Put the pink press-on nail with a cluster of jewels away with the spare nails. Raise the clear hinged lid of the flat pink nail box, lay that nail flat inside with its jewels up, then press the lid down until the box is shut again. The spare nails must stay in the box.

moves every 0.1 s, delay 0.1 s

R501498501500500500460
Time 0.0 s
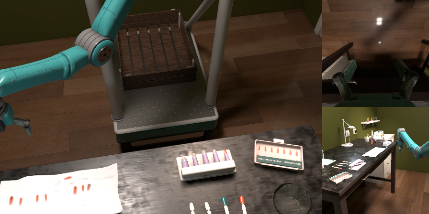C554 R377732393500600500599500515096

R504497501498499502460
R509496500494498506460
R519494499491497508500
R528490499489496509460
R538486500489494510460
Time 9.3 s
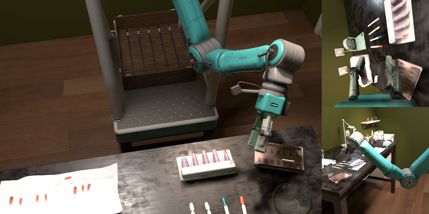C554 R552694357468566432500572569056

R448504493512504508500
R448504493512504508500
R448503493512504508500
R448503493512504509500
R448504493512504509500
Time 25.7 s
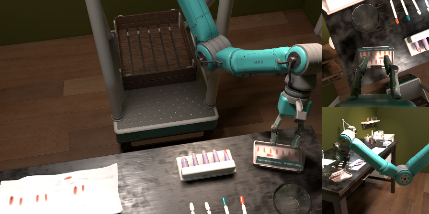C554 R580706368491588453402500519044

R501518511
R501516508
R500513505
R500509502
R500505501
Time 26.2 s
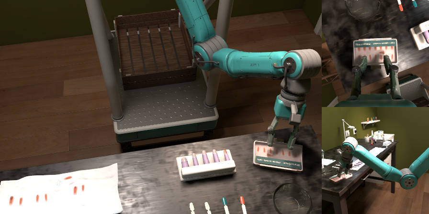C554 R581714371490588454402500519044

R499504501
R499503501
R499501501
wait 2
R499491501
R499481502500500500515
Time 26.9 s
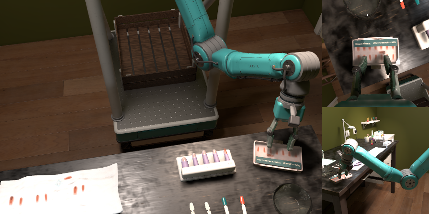C554 R581716371491588454402500519045

R501471508499500499500
R502468514497500498500
R503469517494500497500
R503475516493500496500
R502483512495500497500
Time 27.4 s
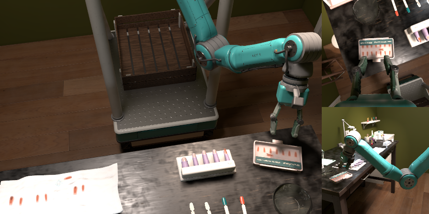C554 R582701377494585448402505519057

R501490508497500498500
R500495504
hold
hold
hold
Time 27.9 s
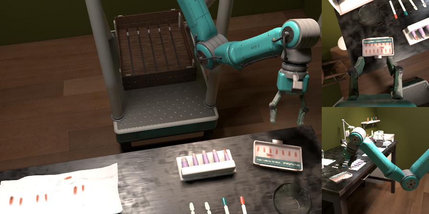C554 R583697379496583445402508519060

hold
R500498501
hold
hold
hold
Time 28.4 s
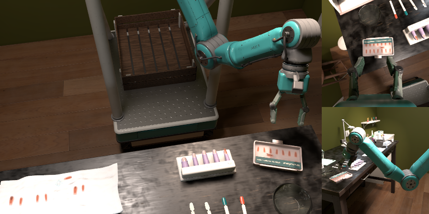C554 R583697379496583445402508519060

hold
hold
hold
hold
hold
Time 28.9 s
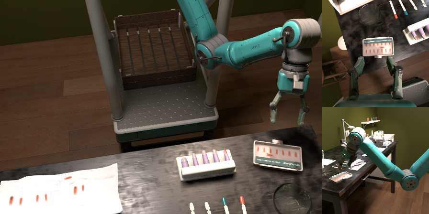C554 R583697379496583445402508519060

done
